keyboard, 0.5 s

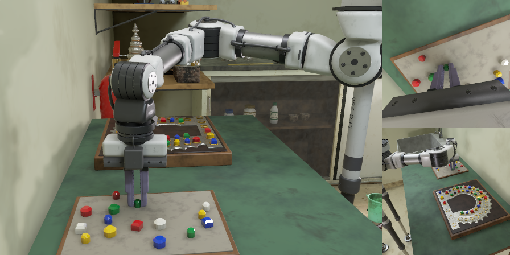R -100 333 665, -1 100 0, 100 1 3, 13. Base. Camera 364, 0 28 96, 100 -1 0

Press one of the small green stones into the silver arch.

> a7 r60 w35 e1 x13
